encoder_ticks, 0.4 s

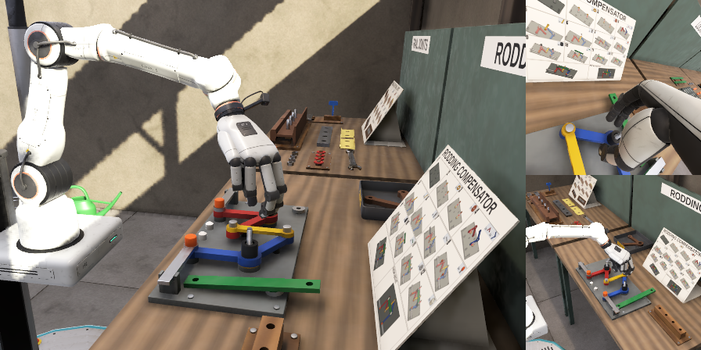R joints 5 8 96 -48 59 46, 667 -130 991, 4 2 -100, 63 -77 1, 46, tips 21 33 176, 34 100 178, 9 100 178, -14 57 93, -30 55 84. Torso joints 378. Base. Camera 794 -997 1341, -13 94 -31, 99 14 2
2107,2139,3144,1500,2718,2571,46,21,33,176,34,100,178,9,100,178,-14,57,93,-30,55,84,378,0,0,2048

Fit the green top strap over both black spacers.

2166,2247,3013,1380,2900,2741,46,21,33,176,34,100,178,9,100,178,-14,57,94,-30,55,85,378,0,0,2048
